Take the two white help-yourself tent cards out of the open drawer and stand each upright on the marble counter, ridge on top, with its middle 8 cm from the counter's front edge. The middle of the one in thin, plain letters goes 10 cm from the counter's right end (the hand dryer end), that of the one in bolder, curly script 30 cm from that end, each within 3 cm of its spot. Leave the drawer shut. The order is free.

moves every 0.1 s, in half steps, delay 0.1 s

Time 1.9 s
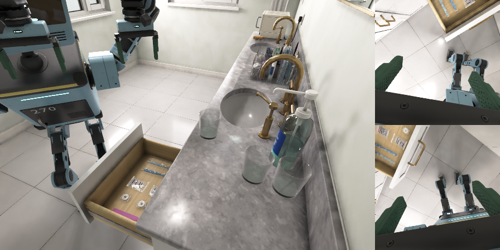C537 R391557382501600501408501461110e324540381 L452562427500600499408499461110e449533500

hold
L502500501
L509504504500498500500
L520508510497494500500
L534514515497488500500
L546522522497484500500
L557532528496482499500
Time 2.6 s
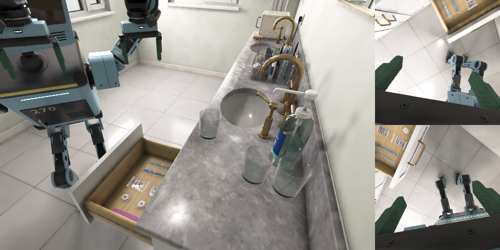C537 R391557382501600501408501461110e324540381 L457564429500600498411499455110e452537504

L562542531494480501500e536554532
L566552532496478502500e542564531
L570564530498476503500e542570527
L568574526498478503500e542576524
L564584518498478503500e544584518
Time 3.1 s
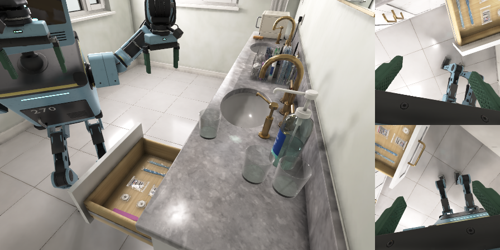C537 R391557382501600501408501461110e324540381 L473576437499600494420495440110e460550510

L557594508500480503500e544590508
L547600498500482503500e542592497
L535602484502486501500e541594486
L523600470501490498500e538594476
L512598457501494498500e535592464
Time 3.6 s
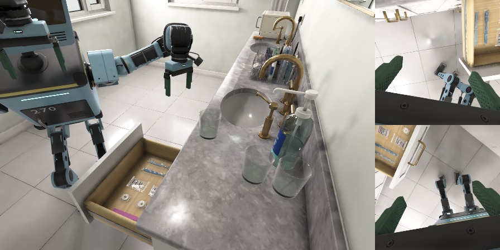C537 R391557382501600501408501461110e324540381 L488601438497600493432492427110e472575512

L504590445502496497500e530584453
L494582438501498496500e528580446
L485570434499502494500e522570441
L477558430499504492500e516556439
L476544429498504489500e512544441
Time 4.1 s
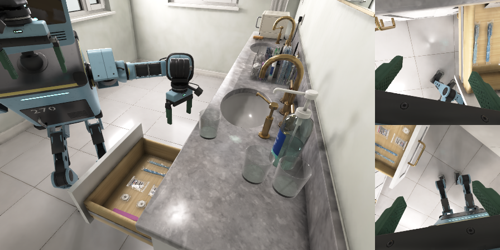C537 R391557382501600501408501461110e324539381 L488625424499600494434495425110e480598498

L472536434497504490500e508538443
L472528441496506492500e504532451
L476520449496506492500e502524457
L478514459496504492500e500518463
L483508470498502493500e500510473
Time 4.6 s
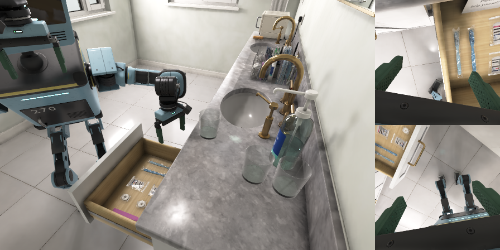C537 R391557382501600501408501461110e324540381 L481634407507599491431499428110e482607483

L489504482498502496500
hold
hold
hold
L502504491498498496500
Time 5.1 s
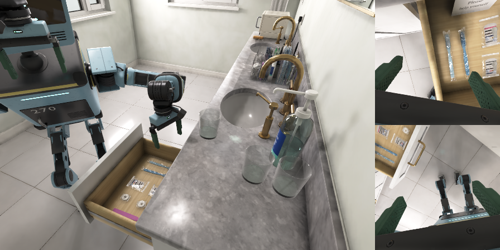C537 R391557382501600501408501461110e324540381 L479636402511599490430500429110e482609479

L503508480494494491500
L504512468490490487500
L507514460486486482500
L508518453485482476500
L507520448484480475500
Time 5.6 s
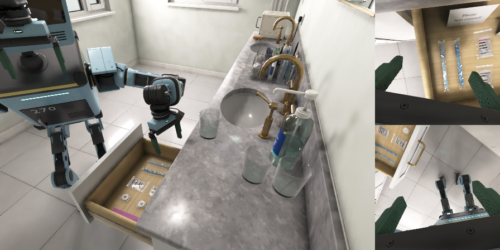C537 R391557382501600501408501461110e324540381 L480638396521597484435502424110e481611476

L508520446484480475500
L510518447484482475500
L508516446482482474500
L507516448482482474500
L508514453484484478500
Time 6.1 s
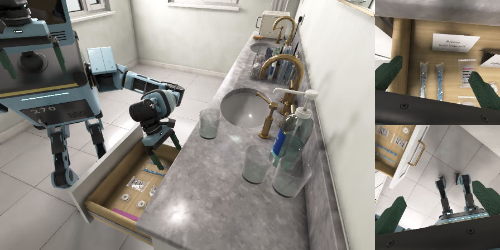C537 R391557382501600501408501461110e324540381 L482643382546586477451503413110e479618465

L506512462486486482500
L503508472491490486500
L502506481493494490500
L502502491496496495500
L501502498
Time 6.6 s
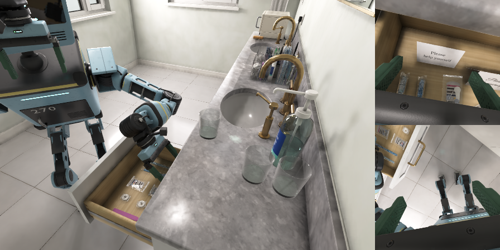C537 R391557382501600501408501461110e324540381 L484646373561575474462500408110e476623456

hold
hold
L512514494
L524528488500498503500e500502500
L536542482500496503500e498504496
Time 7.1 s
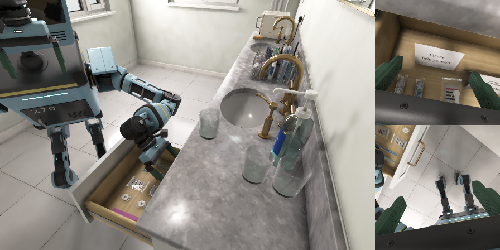C537 R391557382501600501408501461110e324540381 L485648372562574475463500407110e475624456

L544548481500496503500
L547552480
L546546482
L536536485
L524526491
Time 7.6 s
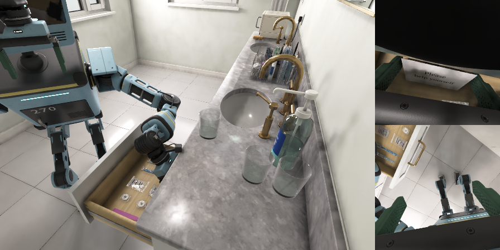C537 R391557382501600501408501461110e324540381 L497661367561576477465500406110e474626455

L512514497
hold
hold
L500498500500500500484
hold
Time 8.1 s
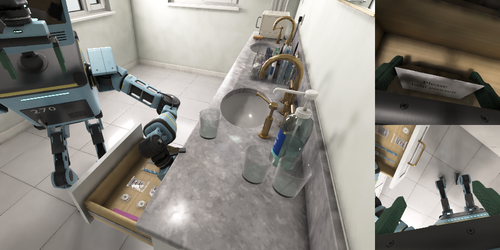C537 R391557382501600501408501461110e324540381 L500663366561576477465500406108e474627455

L501500498
hold
hold
hold
L489486504
L477470508
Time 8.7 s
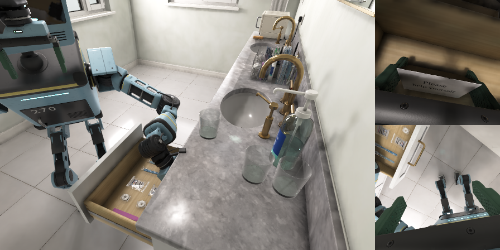C537 R391557382501600501408501461110e324540381 L500663366561576477465500406095e474627455

L461452508
L448442506e504482491
L437428500501502498500
L438420493
L448414479500502500500
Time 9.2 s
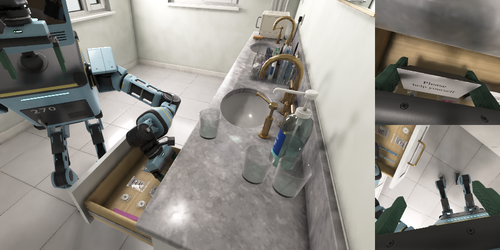C537 R391557382501600501408501461110e324540381 L488650367561575476464500407095e474624452

L462410467
L472408457e483458432
L479406452
L484408448
L489410444
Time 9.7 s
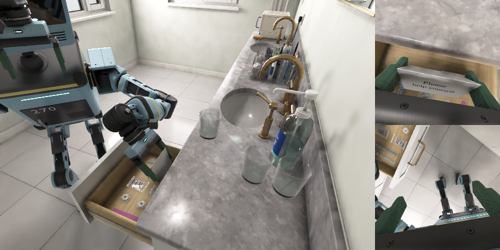C537 R391557382501600501408501461110e324540381 L478626358561575476463500407095e470615437

L505424434
L525442424
L547470420
L562490421e464456455
L563502430
